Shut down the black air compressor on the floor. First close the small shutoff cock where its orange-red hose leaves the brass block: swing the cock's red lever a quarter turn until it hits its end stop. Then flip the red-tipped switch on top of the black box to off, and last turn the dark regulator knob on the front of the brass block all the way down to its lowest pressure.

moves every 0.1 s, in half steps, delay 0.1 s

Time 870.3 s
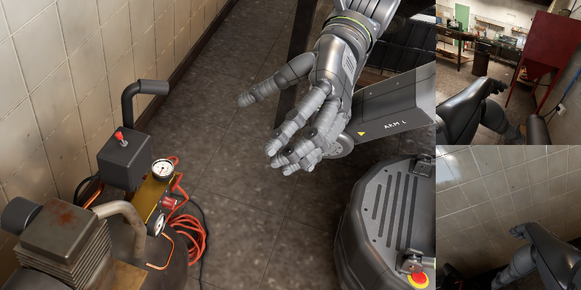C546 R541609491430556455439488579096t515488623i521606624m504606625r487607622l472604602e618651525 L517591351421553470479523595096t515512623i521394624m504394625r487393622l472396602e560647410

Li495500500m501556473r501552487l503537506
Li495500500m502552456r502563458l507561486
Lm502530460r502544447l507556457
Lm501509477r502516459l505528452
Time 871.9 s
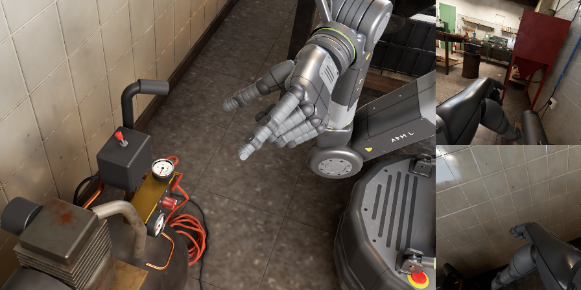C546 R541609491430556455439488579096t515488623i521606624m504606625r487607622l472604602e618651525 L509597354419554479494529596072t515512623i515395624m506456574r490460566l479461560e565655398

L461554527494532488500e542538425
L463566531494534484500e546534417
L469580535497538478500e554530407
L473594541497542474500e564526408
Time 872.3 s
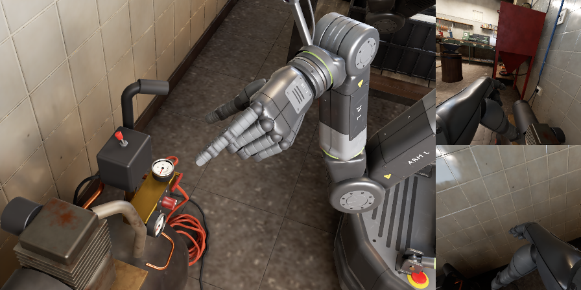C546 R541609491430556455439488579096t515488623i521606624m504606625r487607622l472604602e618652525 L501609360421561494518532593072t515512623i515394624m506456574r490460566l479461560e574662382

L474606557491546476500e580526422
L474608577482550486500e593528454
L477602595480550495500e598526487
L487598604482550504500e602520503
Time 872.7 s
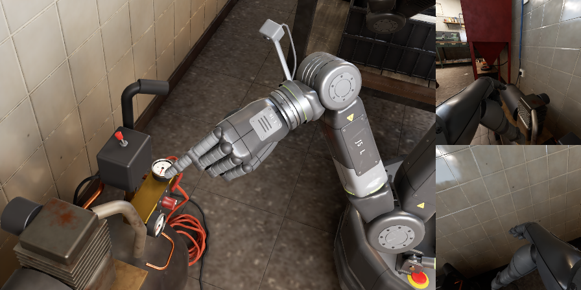C546 R541609491430556455439488579096t515488623i521606624m504606625r487607622l472604602e618651525 L496631373431572511550535579072t515512623i515394624m506456574r490460566l479461560e591667372

L497596602486548508500e600514505
L498590586488544510500e588508500
L494582564490540512500e572502498
L495576548492536516500e562500496
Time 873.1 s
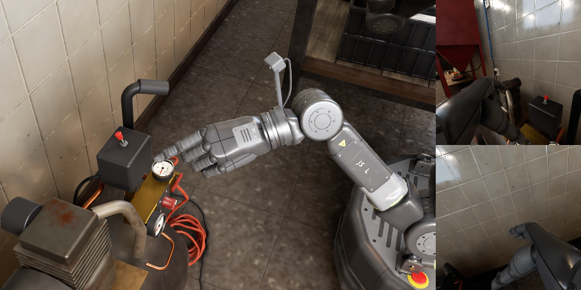C546 R541609491430556455439488579096t515488623i521606624m504606625r487607622l472604602e618651525 L495649392434571525569544557072t515512623i515394624m506456574r490460566l479461560e609669372

L501574536496532518500e558498496
L509570528498528518500e554496495
L519566521500524518500e552494495
L528564515499520520500e550492495
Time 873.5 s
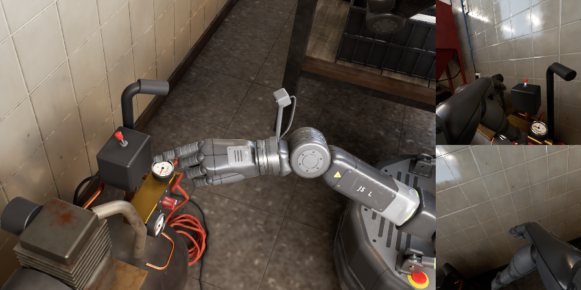C546 R541609491430556455439488579096t515488623i521606624m504606625r487607622l472604602e618651525 L495664399433565537574554540072t515512623i515394624m506456574r490460566l479461560e620668371

L532562511501518520500e548492495
L536554503504514518500e544490497
L540550497504510518500
L544542491504508518500
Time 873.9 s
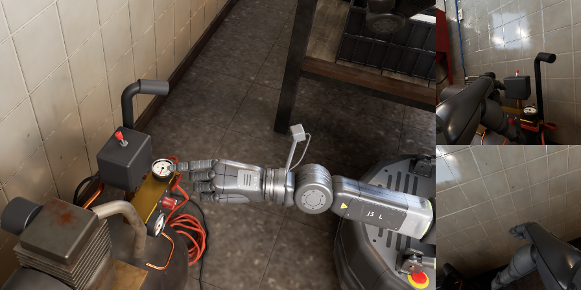C546 R541609491430556455439488579096t515488623i521606624m504606625r487607622l472604602e618651525 L501676401430556545571563532072t515512623i515394624m506456574r490460566l479461560e629666370

L544538489504506516500
L544534485504504514500
L542528485504502514500e528490497
L540524483504500512500e524490495
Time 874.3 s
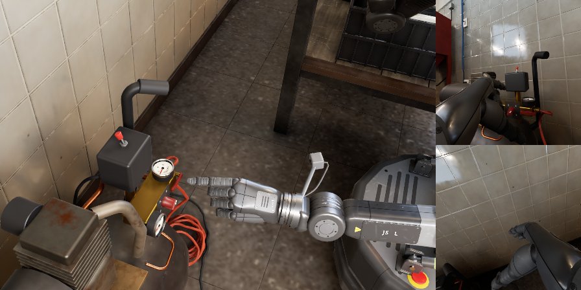C546 R541609491430556455439488579096t515488623i521606624m504606625r487607622l472604602e618651525 L510684399426547549565569531072t515512623i515394624m506456574r490460566l479461560e636664369

L534518485502498512500e520492497
L530514487502498510500
L524510489
L518506490502500504500
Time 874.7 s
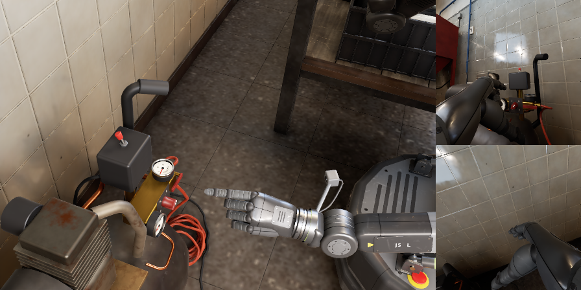C546 R541609491430556455439488579096t515488623i521606624m504606625r487607622l472604602e618651525 L516687396423541548559574533072t515512623i515394624m506456574r490460566l479461560e640662369

L512504494500500504500
hold
hold
hold
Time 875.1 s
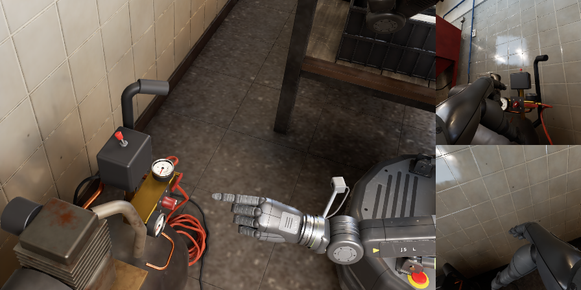C546 R541609491430556455439488579096t515488623i521606624m504606625r487607622l472604602e618651525 L518688395422539548558575533072t515512623i515394624m506456574r490460566l479461560e641662369

hold
hold
L502496498
hold
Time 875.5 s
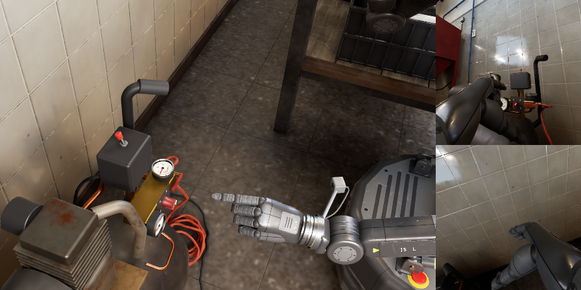C546 R541609491430556455439488579096t515488623i521606624m504606625r487607622l472604602e618651525 L518688395422539548558575533072t515512623i515394624m506456574r490460566l479461560e641662369

L502496498
L500496500
hold
hold
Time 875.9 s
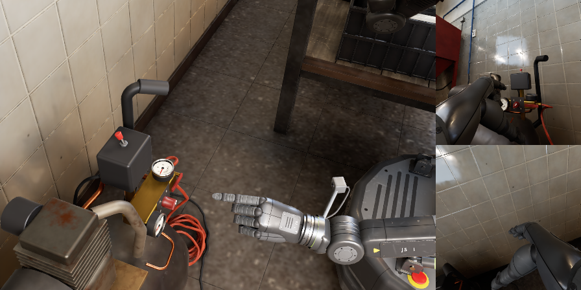C546 R541609491430556455439488579096t515488623i521606624m504606625r487607622l472604602e618651525 L519688395422539548558575533072t515512623i515394624m506456574r490460566l479461560e641662368

hold
hold
hold
hold
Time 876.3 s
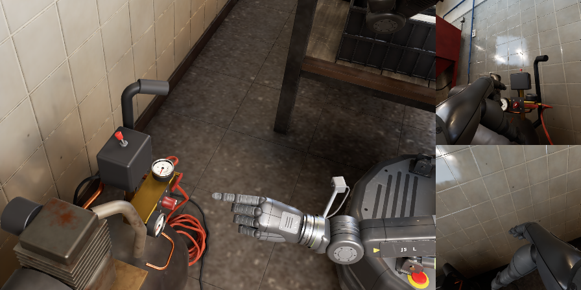C546 R541609491430556455439488579096t515488623i521606624m504606625r487607622l472604602e618651525 L518688395422539548558575533072t515512623i515394624m506456574r490460566l479461560e641662368

hold
hold
hold
hold
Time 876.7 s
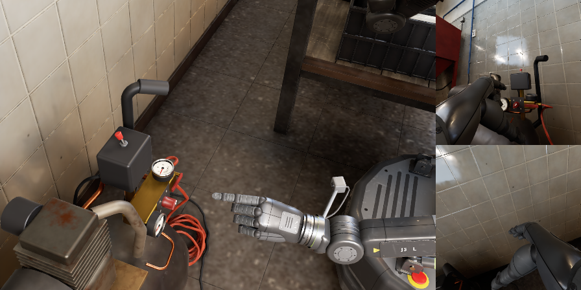C546 R541609491430556455439488579096t515488623i521606624m504606625r487607622l472604602e618651525 L518688395422539548558575533072t515512623i515394624m506456574r490460566l479461560e641662368

hold
hold
hold
hold
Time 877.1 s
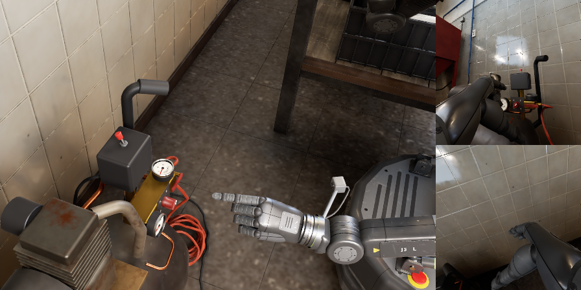C546 R541609491430556455439488579096t515488623i521606624m504606625r487607622l472604602e618651525 L518688395422539548558575533072t515512623i515394624m506456574r490460566l479461560e641662368

hold
hold
hold
hold
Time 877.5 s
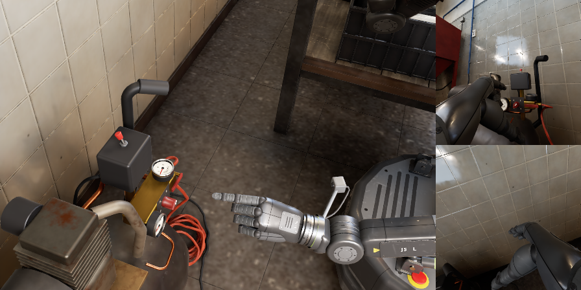C546 R541609491430556455439488579096t515488623i521606624m504606625r487607622l472604602e618651525 L518688395422539548558575533072t515512623i515394624m506456574r490460566l479461560e641662368

hold
hold
hold
hold
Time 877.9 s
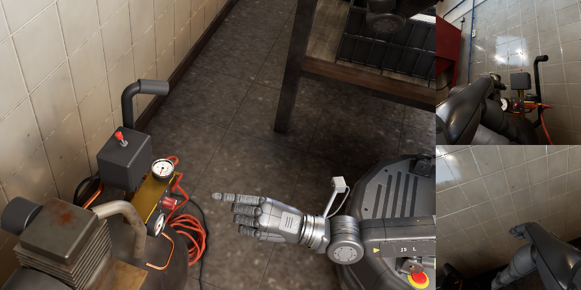C546 R541609491430556455439488579096t515488623i521606624m504606625r487607622l472604602e618651525 L518688395422539548558575533072t515512623i515394624m506456574r490460566l479461560e641662368

hold
hold
hold
hold
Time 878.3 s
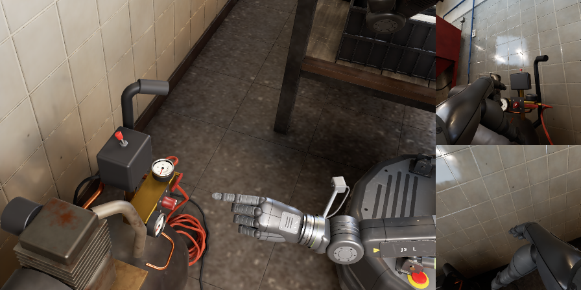C546 R541609491430556455439488579096t515488623i521606624m504606625r487607622l472604602e618651525 L518688395422539548558575533072t515512623i515394624m506456574r490460566l479461560e641662368

L488510510t500498501i500506502
L473524519t500493502i500513502
L457542531502502500500t500488501i500515501
L447550539t500487501
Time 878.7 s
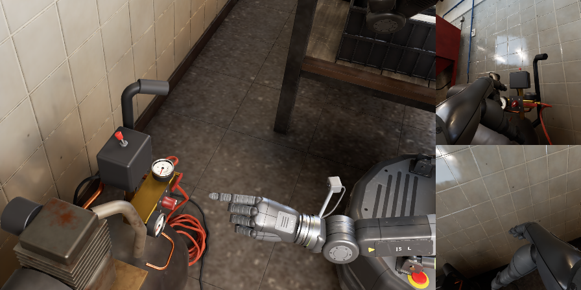C546 R541609491430556455439488579096t515488623i521606624m504606625r487607622l472604602e618651525 L515691397422539549558575533063t515509624i515404626m506456574r490460566l479461560e635665371

L439554542500504500500t500490500i500503500
L439552544i500501500
L445542539t500504499i500502500
L453532535t500499501i500510500m500500499r500499499l500500499
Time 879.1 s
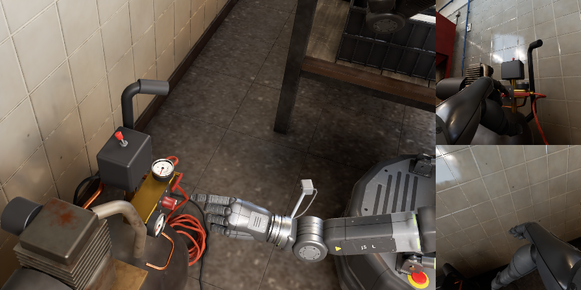C546 R541609491430556455439488579096t515488623i521606624m504606625r487607622l472604602e618651525 L503702406423538551558575532048t515496625i515410625m506456574r490460566l479461560e619669377

L465522525t500499500i499500500m500501500r500499500
L476512517t500496500i500503500
L488494508t500489500i500507500m500500498r500500498l500499498
L494478502t500501499i500497500m500499500r500501500l500500501
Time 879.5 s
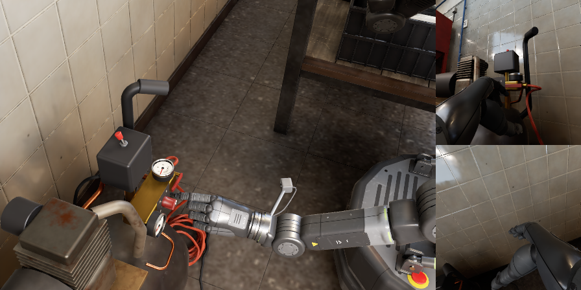C546 R541609491430556455439488579096t515488623i521606624m504606625r487607622l472604602e618651525 L496706411423539550558574532045t515495625i515415625m506457574r490459566l479461559e612669380

L500466498t500501499
L502460498m500500502r500500501
L504456504
L506454510t500501500i501496499
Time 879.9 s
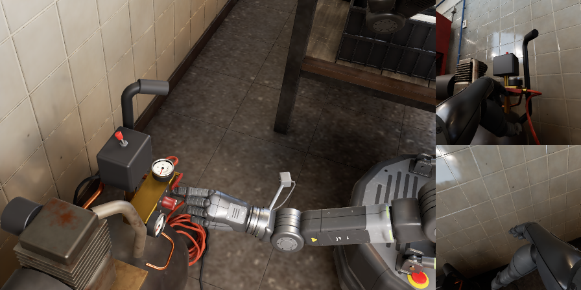C546 R541609491430556455439488579096t515488623i521606624m504606625r487607622l472604602e618651525 L496700411423539550559574532045t515495624i515414626m506456574r490460566l478461560e616669379

L507460520i501495499
L509468524e514498504
L511476526e512500504
L509480524e508500504
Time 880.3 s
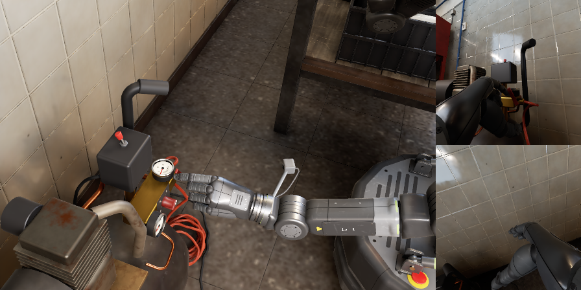C546 R541609491430556455439488579096t515488623i521606624m504606625r487607622l472604602e618651525 L498693414423539550559574532048t515496624i515410625m506456575r490460566l478461560e619669380

L509488522i501499501e506500506
L508492516i501500501
L506498508i501501501
L502498504i501503501
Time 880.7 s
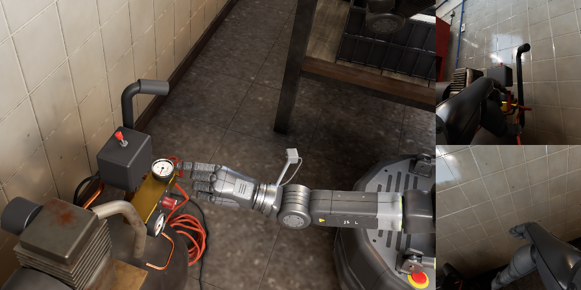C546 R541609491430556455439488579096t515488623i521606624m504606625r487607622l472604602e618651525 L499692418423539550559574532049t515496624i514406625m506456575r490460566l478461560e621669381

L498498496i501505501
L496500490i502506501
Le492500484
Li501504500
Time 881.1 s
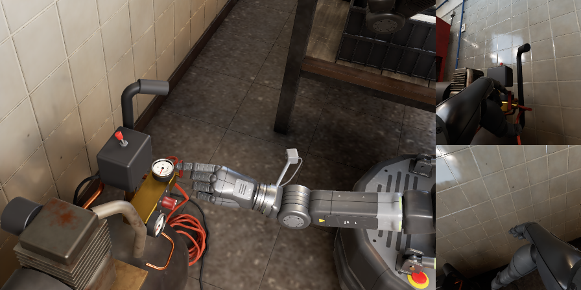C546 R541609491430556455439488579096t515488623i521606624m504606625r487607622l472604602e618652525 L498692417423539550558574532048t515496624i515410626m506456575r490460566l478461560e620669380

hold
hold
hold
Li500502499
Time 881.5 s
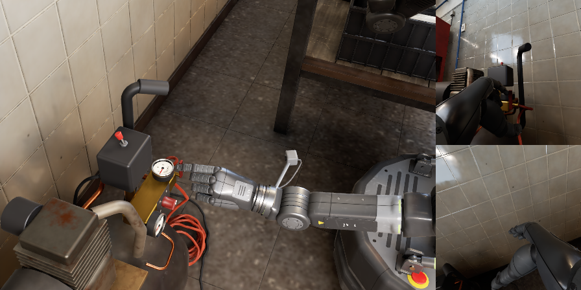C546 R541609491430556455439488579096t515488623i521606624m504606625r487607622l472604602e618651525 L498692417423539550558574532047t515496624i515412626m506456575r490460566l478461560e620669379

Li500501499
L502500498
hold
hold
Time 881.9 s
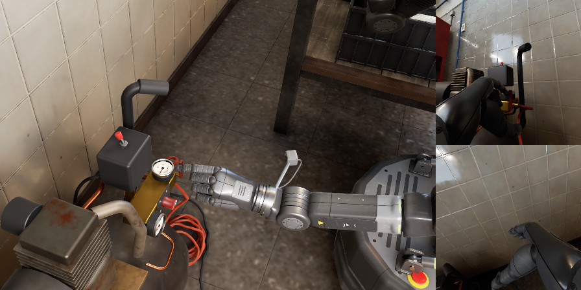C546 R541609491430556455439488579096t515488623i521606624m504606625r487607622l472604602e618651525 L499692417423539550559574532046t515496624i515412625m506456575r490460566l478461560e620669379

Li500499501
hold
hold
hold
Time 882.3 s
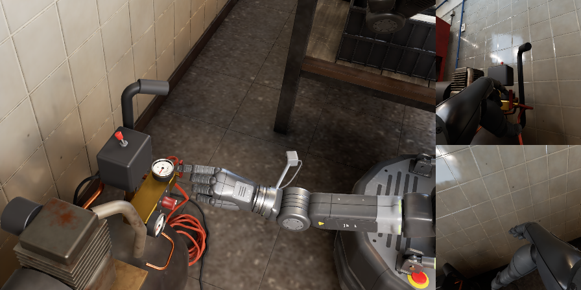C546 R541609491430556455439488579096t515488623i521606624m504606625r487607622l472604602e618651525 L499692417423539550559574532047t515496624i515411626m506456575r490460566l478461560e620669379

hold
hold
hold
hold
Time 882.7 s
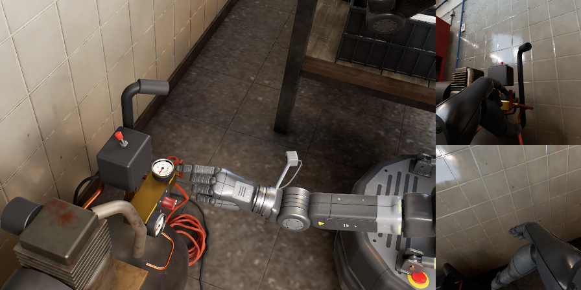C546 R541609491430556455439488579096t515488623i521606624m504606625r487607622l472604602e618651525 L499692417423539550559574532047t515496624i515411626m506456575r490460566l478461560e620669379

hold
hold
hold
hold
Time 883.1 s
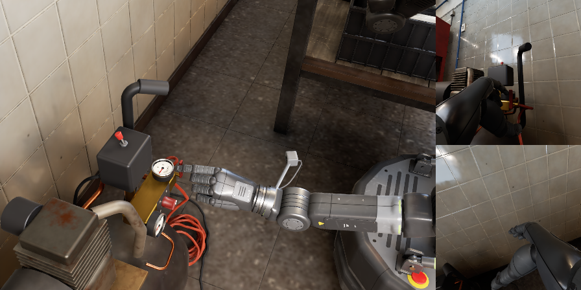C546 R541609491430556455439488579096t515488623i521606624m504606625r487607622l472604602e618651525 L499692417423539550558574532047t515496624i515411626m506456575r490460566l478461560e620669379

hold
hold
hold
hold
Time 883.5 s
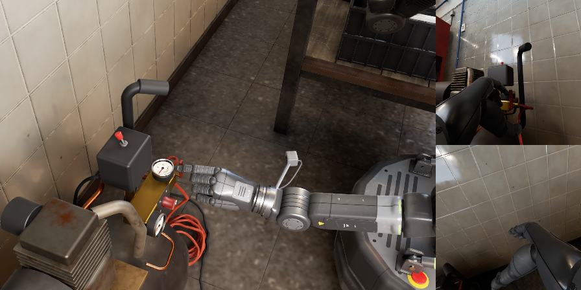C546 R541609491430556455439488579096t515488623i521606624m504606625r487607622l472604602e618651525 L499692417423539550558574532047t515496624i515411626m506456575r490460566l478461560e620669379

hold
hold
hold
hold
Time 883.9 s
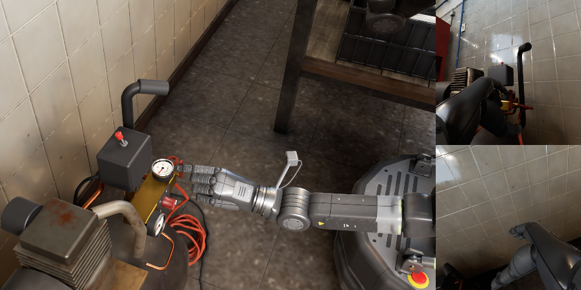C546 R541609491430556455439488579096t515488623i521606624m504606625r487607622l472604602e618651525 L499692417423539550558574532047t515496624i515411626m506456575r490460566l478461560e620669379

L510478486494502498500
L517458472486506494500
L517432458474510491500
L507416456464512487500
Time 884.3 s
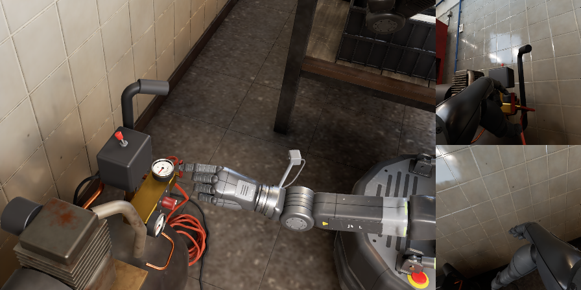C546 R541609491430556455439488579096t515488623i521606624m504606625r487607622l472604602e618651525 L501687413425544550561575526047t515496624i515411626m506456575r490460566l478461560e624668372

L495408460458514487500
L485410466456516485500
L475416473456516485500
L469418479456514485500
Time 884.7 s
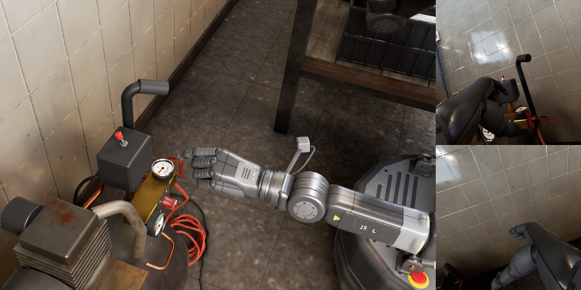C546 R541609491430556455439488579096t515488623i521606624m504606625r487607622l472604602e618652525 L499671405435564541570572498047t515496624i515411626m506456575r490460566l478461560e616663351

L462424483456514485500
L456426487456516485500
L450428491456516485500
L444432497454516485500
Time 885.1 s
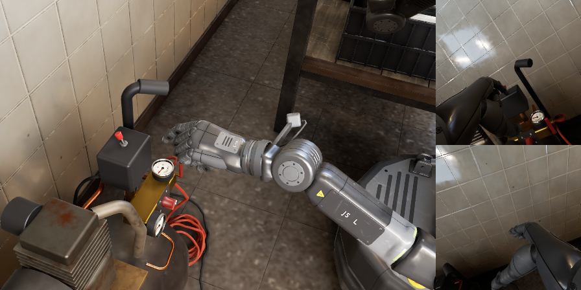C546 R541609491430556455439488579096t515488623i521606624m504606625r487607622l472604602e618651525 L491657401446580526575559471047t515496624i515411626m506456575r490460566l478461560e592651333

L432438500454516483500
L424448504456514485500
L418470510460512487500
L420498516466512489500
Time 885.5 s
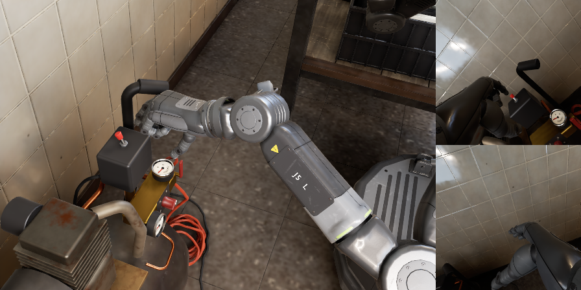C546 R541609491430556455439488579096t515488623i521606624m504606625r487607622l472604602e618651525 L478647401457590504576538448047t515496624i515411626m506456575r490460566l478461560e565635332

L442526516480508491500
L468542511492504498500
L488544508
L498534502500500502500
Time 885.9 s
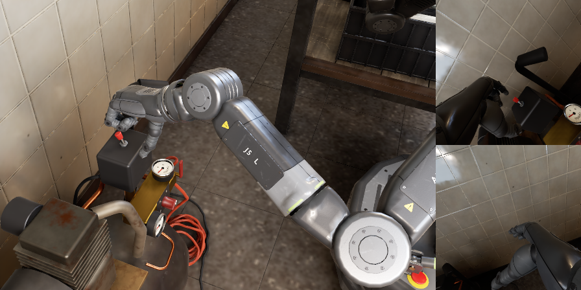C546 R541609491430556455439488579096t515488623i521606624m504606625r487607622l472604602e618651525 L467653402462592494575527440047t515496624i515411626m506456575r490460566l478461560e558635338

L508520500
L514510496
L518502494
L522498493
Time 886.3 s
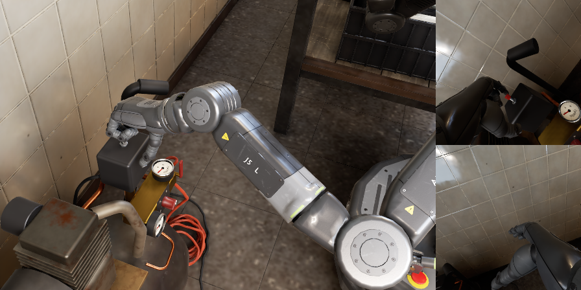C546 R541609491430556455439488579096t515488623i521606624m504606625r487607622l472604602e618651525 L469657402461592494575528440047t515496624i515411626m506456575r490460566l478461560e561636337

L524496493
L522498493i500502500
L514498496
hold
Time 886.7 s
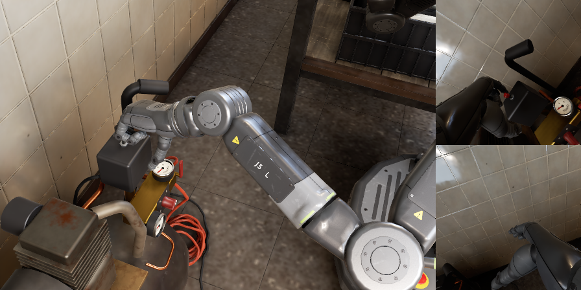C546 R541609491430556455439488579096t515488623i521606624m504606625r487607622l472604602e618651525 L472657400461592494575528440047t515496624i515411626m506456575r490460566l478461560e563636334

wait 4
L502496502
hold
hold
L506474500498502502500t500495500i500505500
L516454498494506506500t500489500i500511500
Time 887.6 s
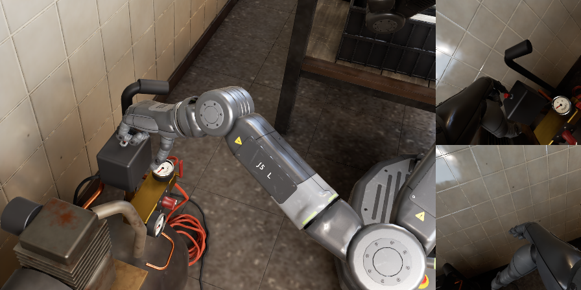C546 R541609491430556455439488579096t515488623i521606624m504606625r487607622l472604602e618652525 L473657401461592494575528440047t515496624i515411625m506456575r490460566l478461560e563636334

L540454491486516516500t500488500i500512500
L564480486475526525500t500489500i500512500
L574508484469534533500t500491500i500510500
L570526486467536535500t500492500i500505500
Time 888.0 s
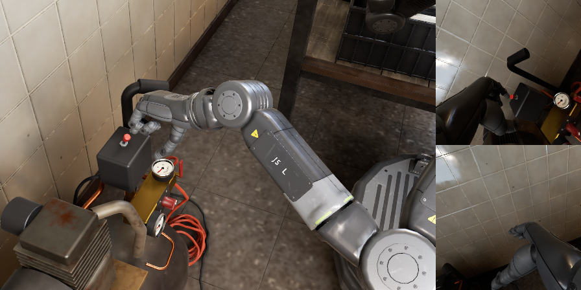C546 R541609491430556455439488579096t515488623i521606624m504606625r487607622l472604602e618651525 L481650398449585489563529428027t515483624i515425625m506456575r490460566l478461560e570630324

L560538488467536535500t500502500i500501500
L552544487467536535500t501494499i501510498m500500499r500500499l501500499
L546546489467538537500t500499500i500503500m500500499r500500501
R502498500 L542546489467538537500t500495499i500505499r499500500
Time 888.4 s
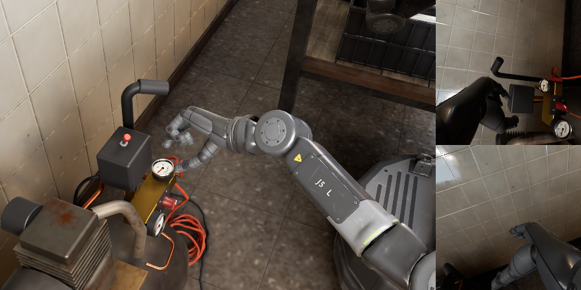C546 R541609491430556455439488579096t515488623i521606624m504606625r487607622l472604602e618651525 L491657396427567487536522409019t515478624i516432625m506457574r490460566l479461560e581626315

L538550491465536537500t501487497i501510497m500500498r500500498l500499498
L534552489465534535500t500499500i500501500m500500501r500499500l500500501
L532554489465536535500i499495501r500500501l500500501
L528554489467536537500
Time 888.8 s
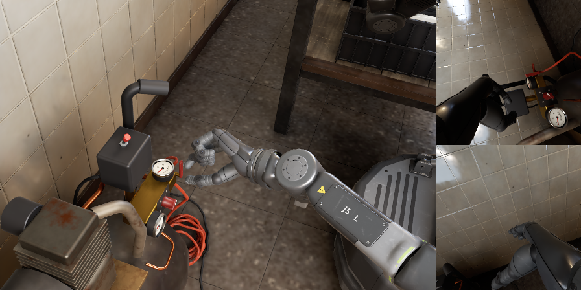C546 R541609491430556455439488579096t515488623i521606624m504606625r487607622l472604602e618652525 L498667394410544495508505400009t516471623i516437624m506457573r490460565l479461559e591628313

L524558491467536537500
L520560493467536537500
L512562494467536535500
L506568494467536535500
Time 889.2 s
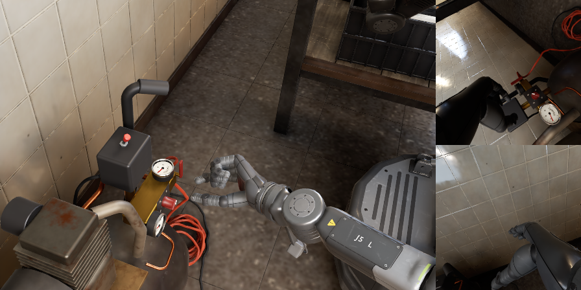C546 R541609491430556455439488579096t515488623i521606624m504606625r487607622l472604602e618652525 L502678393403521511485481403017t515475624i515431625m506456575r490460566l479461560e599635316

L494570498467534533500
L482564504471532531500
L466550511477526525500
L456534517484518518500
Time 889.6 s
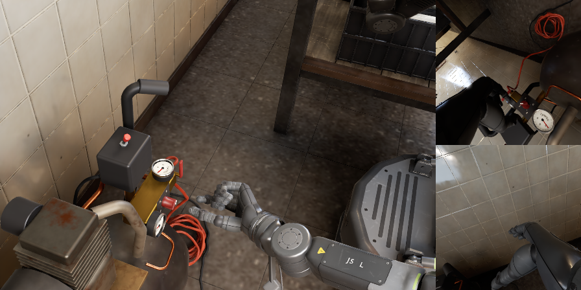C546 R541609491430556455439488579096t515488623i521606624m504606625r487607622l472604602e618652525 L500691394405503531470457415017t515475624i515430625m506456575r490460566l479461560e599645324

L449514519
L453504519496502502500
L464498515
L476496511
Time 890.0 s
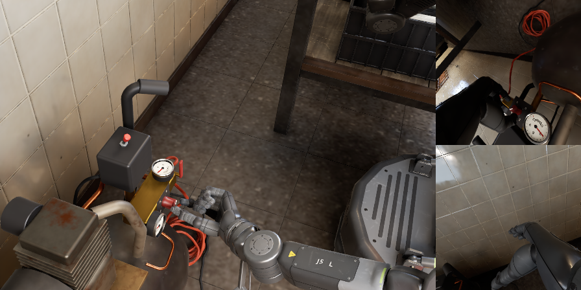C546 R541609491430556455439488579096t515488623i521606624m504606625r487607622l472604602e618651525 L491694397407499537468450419017t515475624i515430625m506456575r490460566l479461560e590647329

L488496506
hold
hold
L500496500
